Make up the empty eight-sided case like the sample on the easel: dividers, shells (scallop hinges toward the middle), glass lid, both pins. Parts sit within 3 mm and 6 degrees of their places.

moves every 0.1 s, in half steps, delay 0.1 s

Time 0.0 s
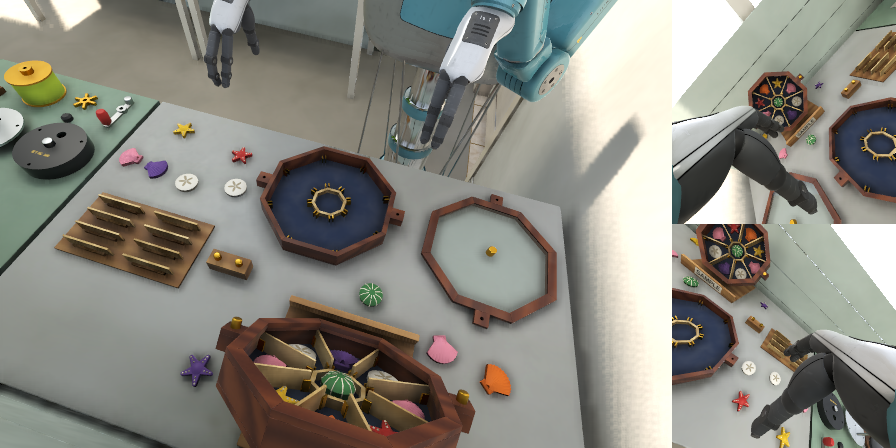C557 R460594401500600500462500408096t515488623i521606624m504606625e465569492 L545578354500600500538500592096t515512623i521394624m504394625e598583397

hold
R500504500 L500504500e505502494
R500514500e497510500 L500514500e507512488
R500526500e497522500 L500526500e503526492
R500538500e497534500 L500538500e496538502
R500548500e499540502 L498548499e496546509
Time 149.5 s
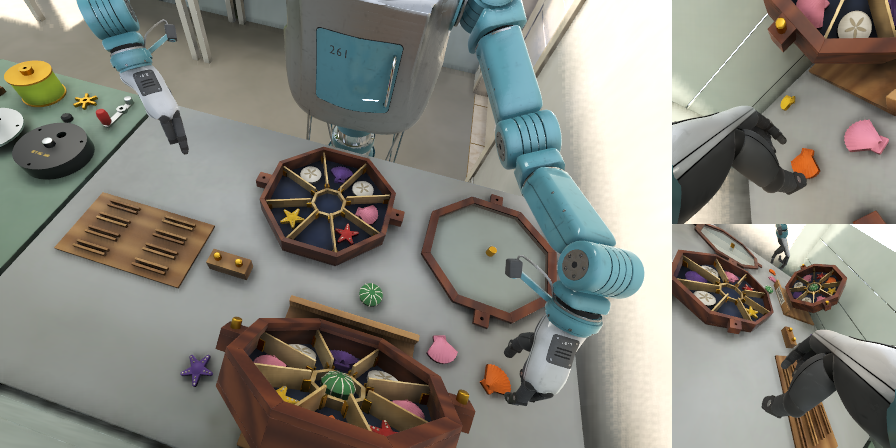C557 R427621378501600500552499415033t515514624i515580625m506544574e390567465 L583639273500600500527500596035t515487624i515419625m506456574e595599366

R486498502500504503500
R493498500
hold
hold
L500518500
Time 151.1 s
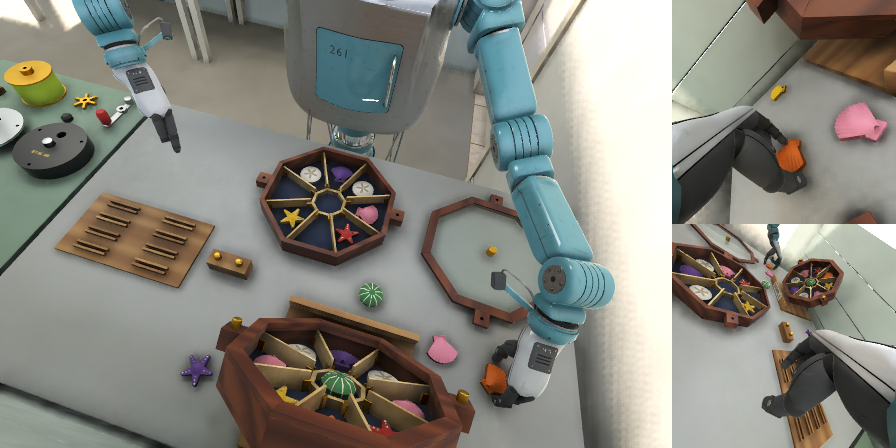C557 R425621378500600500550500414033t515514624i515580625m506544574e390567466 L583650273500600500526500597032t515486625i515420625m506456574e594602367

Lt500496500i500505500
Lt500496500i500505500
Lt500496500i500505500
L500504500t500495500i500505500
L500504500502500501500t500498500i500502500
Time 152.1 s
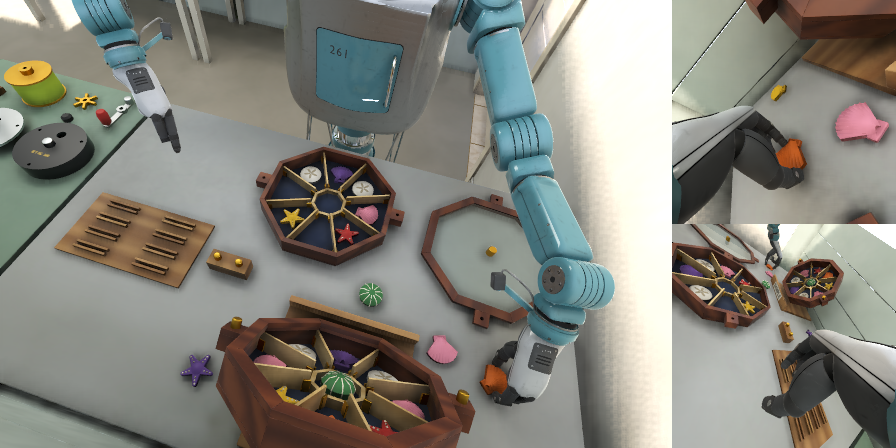C557 R425621378500600500550500414033t515514624i515580625m506544574e390567466 L583650272501600500526500597024t515480625i515426626m506456571e594602367

L502500501502500501500t501493499m500500497
L500474503
L498444503500502500500m500500497
L484418508500510500500
L467414518500518500500
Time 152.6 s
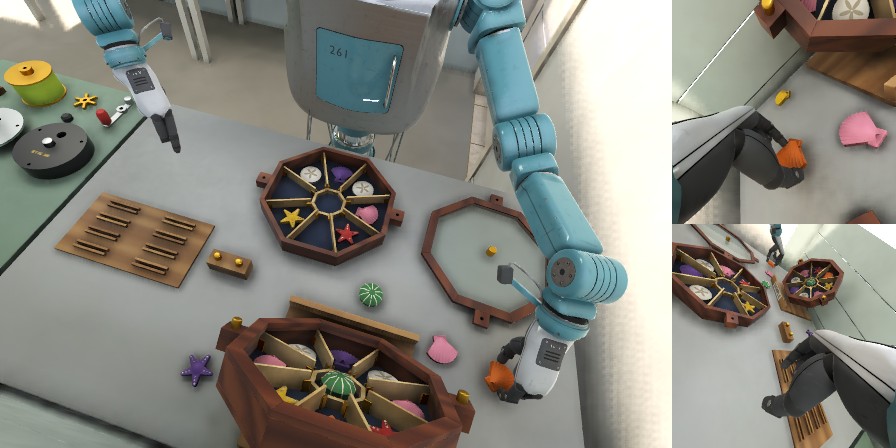C557 R425621378500600500550500414033t515514624i515580625m506544574e390567466 L581640273500600500529500596024t515480625i515426626m506456566e595601367

L435442536500524500500m500499498
L405480556500526500500
L388500566502528501500
L386500565502528501500
L386500565502528501500
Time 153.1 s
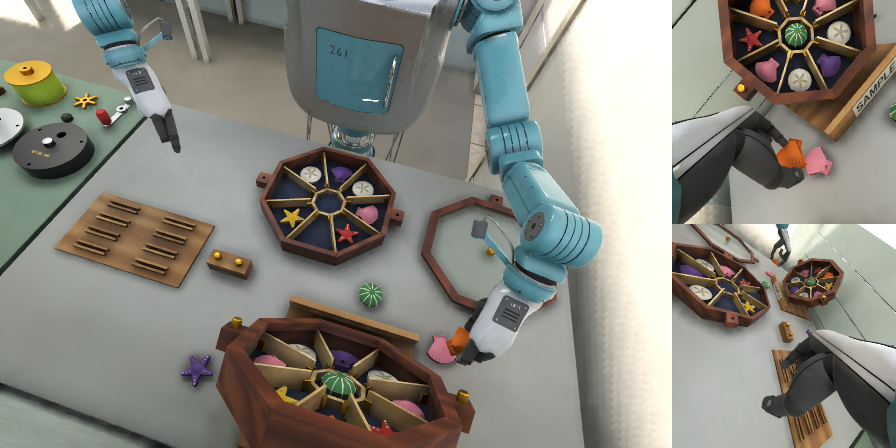C557 R425621378500600500550500414033t515514624i515580625m506544574e390567466 L558633287500600500550500587025t515480625i515426626m506455564e592609370

L386502565502528501500
L386502565500528500500
L386500565500530500500
L389500564502530501500
L389500564502528501500e460502503
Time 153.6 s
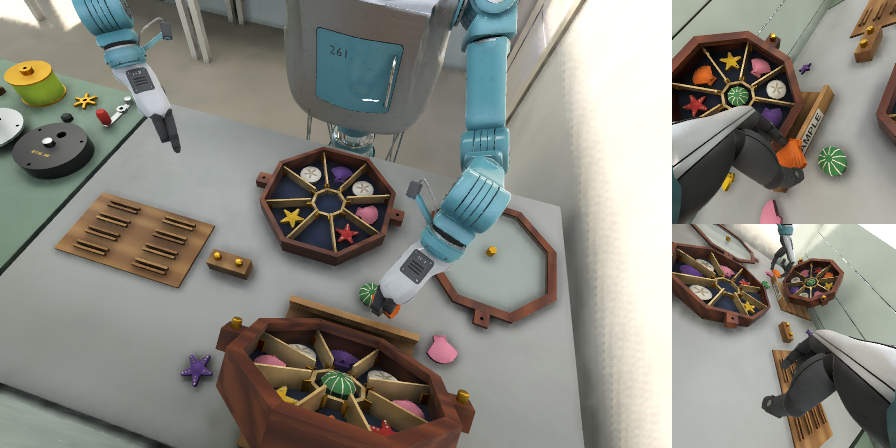C557 R425621378500600500550500414033t515514624i515580625m506544574e390567466 L528633304500600500571500570025t515480625i515426626m506455564e582615373

L386500565500528500500e471492496
L386498565500528500500e480478487
L389500564502528501500e470476487
L390500563502528501500e451482496
L389500564502528501500
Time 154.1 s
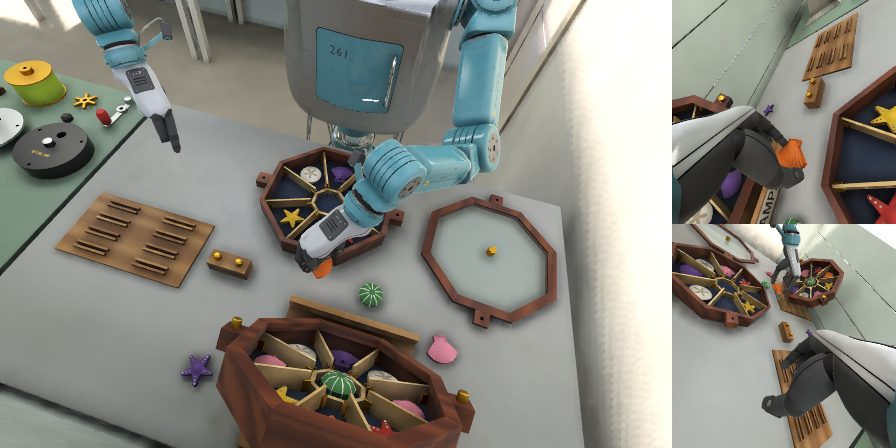C557 R425621378500600500550500414033t515514624i515580625m506544574e390567466 L495633323501600500588500548025t515480625i515426626m506455564e572611371

L386500565502528501500
L386498565499528502500e428478509
L389502564499528502500e439462501
L402520557500528500500e448456499
L420540547502526501500e456464502
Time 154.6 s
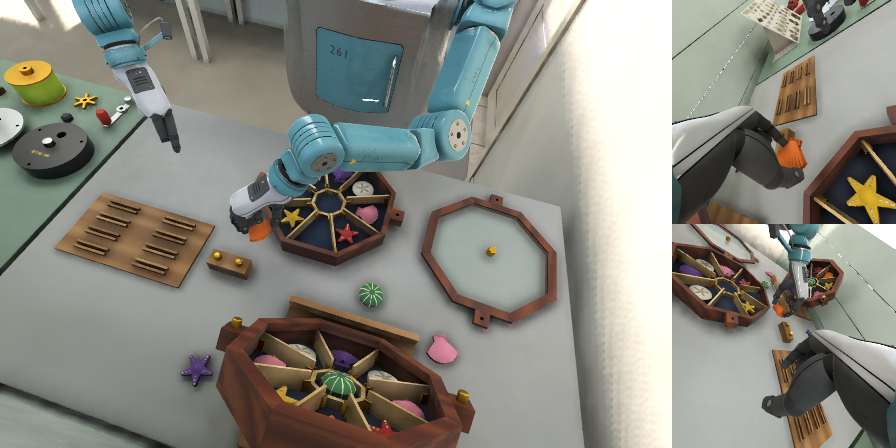C557 R425621378500600500550500414033t515514624i515580625m506544574e390567466 L469634337501600500597499526025t515480625i515426626m506455564e554603372

L452558527500516503500e476482502
L481566508e496498502
L498560499e506504499
L503546500500500500500e504502498
L501524498e501500498
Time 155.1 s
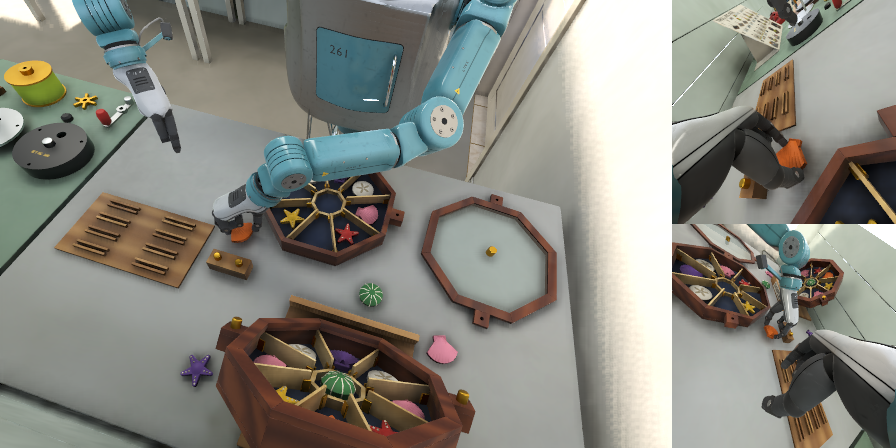C557 R425621378500600500550500414033t515514624i515580625m506544574e390567466 L462649341500600500598500519025t515480625i515426626m506455564e552601372

L500508500
hold
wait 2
Lt500497499i500504499
Lt499500500i500501500e504494495
Lt500501500i500499500
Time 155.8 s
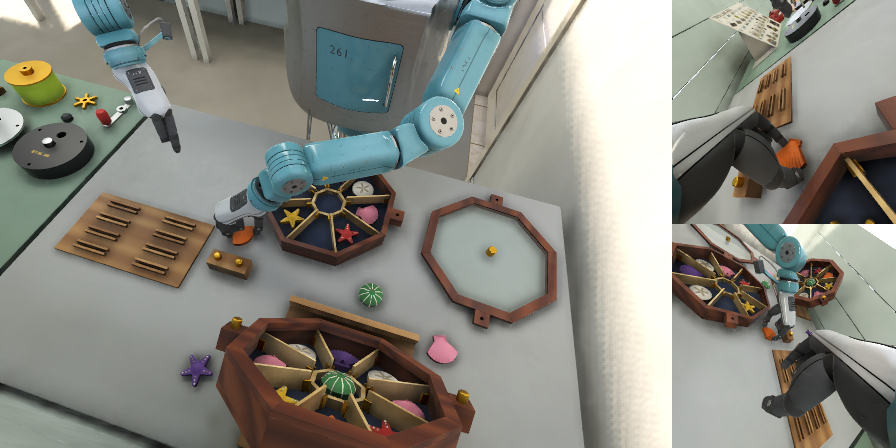C557 R425621378500600500550500414033t515514624i515580625m506544574e390567466 L462650341500600500598500519026t515481625i515426625m506455564e552601372

L500496500t500501500i500498500e502488494
L500480500t500502500i500497500e506476489
L501458498t500503500i500497500e508462483
L501440498t500507500i500493500m500501504e508450479
L500432500t500505500m500500506e508440479
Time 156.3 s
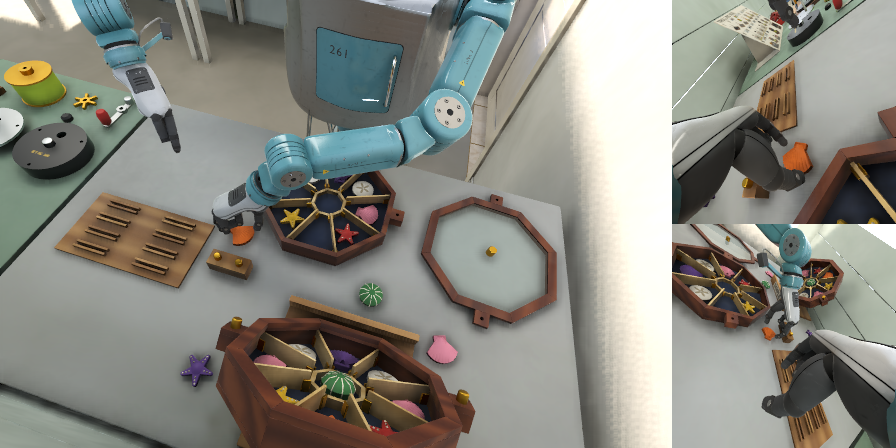C557 R425621378500600500550500414033t515514624i515580625m506544574e390567466 L462642341500600499598500519032t515485625i515421626m506456565e553593368

L499440502m500500506e505446484
L500456500m500500506e503464492
L500478500e502484497
hold
hold
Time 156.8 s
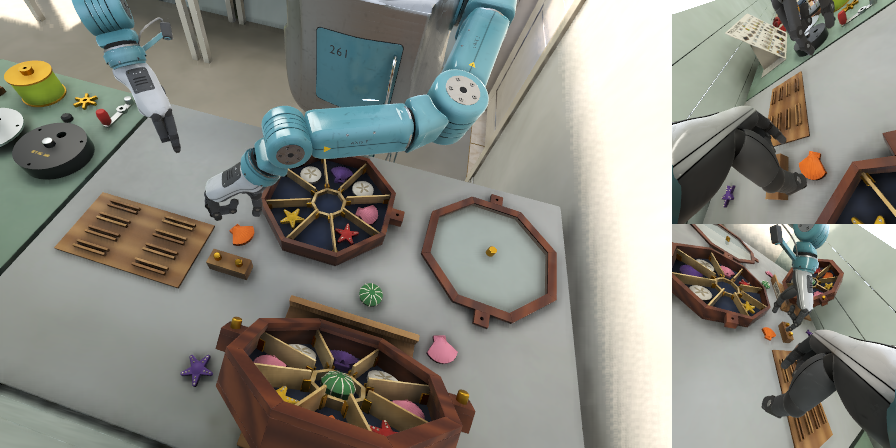C557 R425621378500600500550500414033t515514624i515580625m506544574e390567466 L462633341500600500598500519037t515489625i515418626m506456573e554585366

Lm500500501
hold
Lt505498500i500496500m500500501
Lt531482498i502481498m499501515
Lt551458486i506462489m498471545
Lt548438468i508453479m498418544
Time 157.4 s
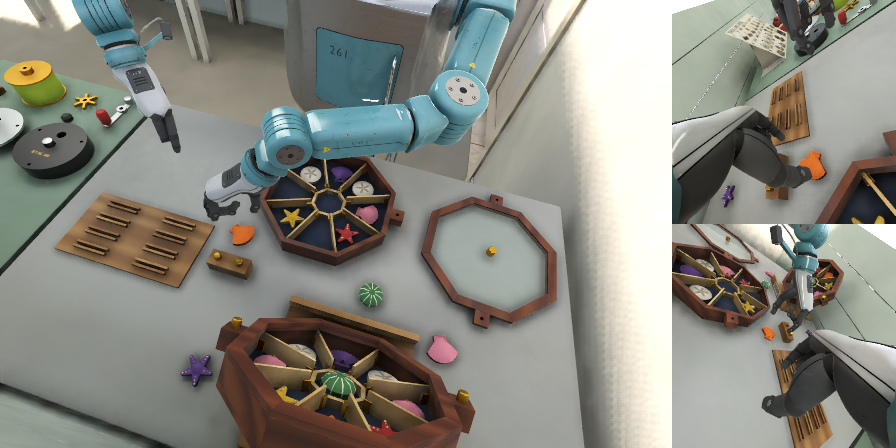C557 R425621378500600500550500414033t515514624i515580625m506544574e390567466 L462633341500600500598500519031t557463619i518389620m505445609e554585366

Lt518430456i509463478m499399513
Lt491445462i506481486m500424485
Lt484470480i504491492
Lt491492496i500499500m500493494
Lt497506506i494521517m500521513
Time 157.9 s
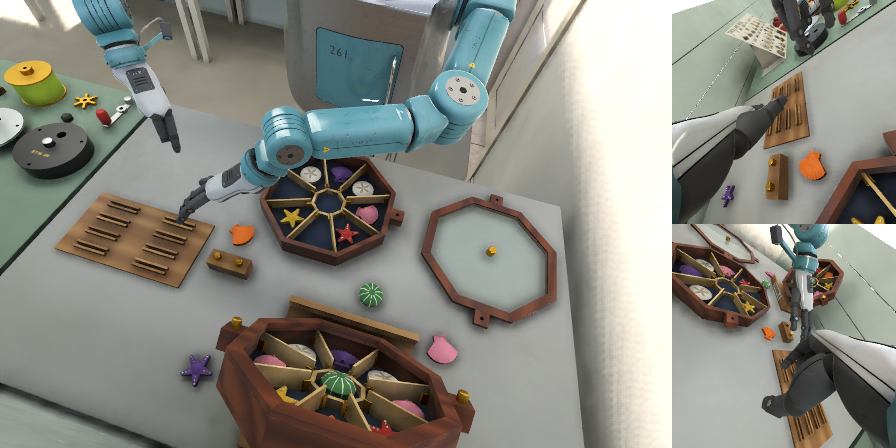C557 R425621378500600500550500414033t515514624i515580625m506544574e390567466 L462633341500600500598500519028t561399576i526360601m504352607e554585366

Lt493521512i491555528m500569515
Lt482534511i492579521m501596482
Lt470543500i498568506m502576454
Lt472536494m502534455
Lt481523493i501513497
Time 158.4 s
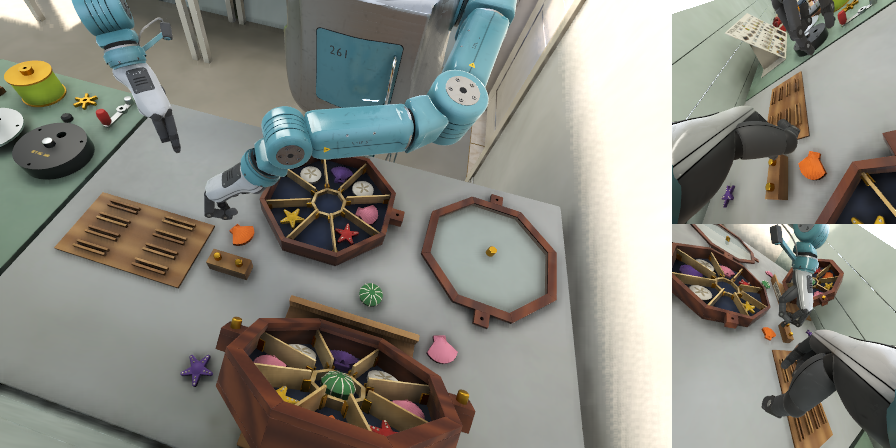C557 R425621378500600500550500414033t515514624i515580625m506544574e390567466 L462633341500600500598500519000t532444585i518450625m506456582e554585366

Lt491510497i500501500m500501493
Lt492505496i499497501m500500497
L508494503500508500500t494505496i499495501
L524484508500524500500t495505497i499495501
L550484513500540500500t498503498i499497500
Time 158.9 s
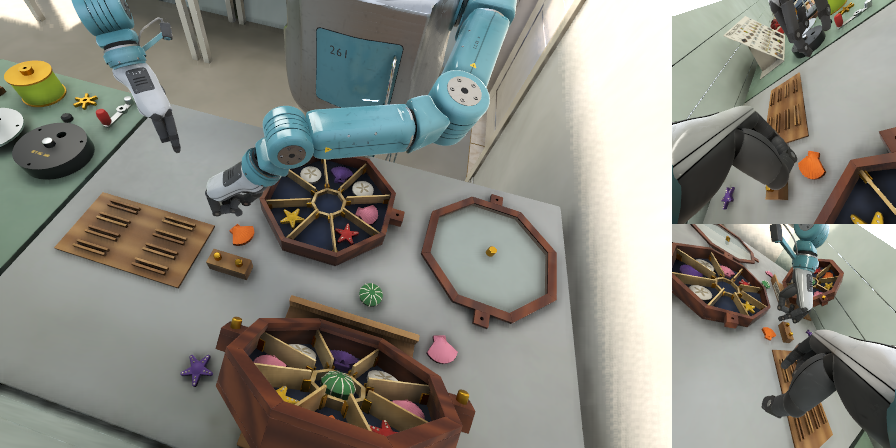C557 R425621378500600500550500414033t515514624i515580625m506544574e390567466 L464631342500600500599500511000t524455583i518454623m506456574e556585365

L580492520500552500500t497502498i499497501
L598498526502558501500t497501498i499498501
L604500528503562500500i499498501
L604500528501564498500t499499499i500500501
L606502529501564498500e562506497
